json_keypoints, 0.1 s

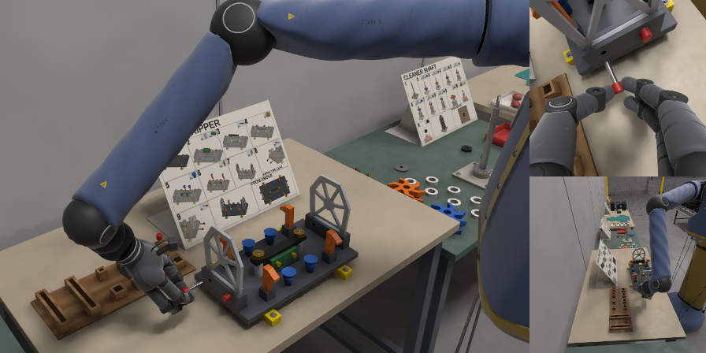R 746 -26 67, -32 -46 -83, -54 81 -24, 10, tips 0 -15 176, 15 13 179, -15 20 178. Base. Camera 272 827 919, 27 -82 -50, -95 -32 1
{"arm": {"points": [785.0, 28.7, 166.4, 754.5, -38.4, 70.6, 738.4, -14.4, 63.5], "thumb": [0.0, -15.4, 176.4], "index": [15.2, 13.3, 178.7], "middle": [-15.2, 20.4, 177.7]}, "base": [0.0, 0.0, 0.000]}

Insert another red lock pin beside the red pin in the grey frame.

{"arm": {"points": [783.1, 25.2, 162.0, 748.9, -39.0, 66.0, 738.0, -22.9, 61.2], "thumb": [0.0, -6.8, 172.8], "index": [15.2, -1.0, 172.6], "middle": [-15.2, 20.2, 177.6]}, "base": [0.0, 0.1, 0.001]}
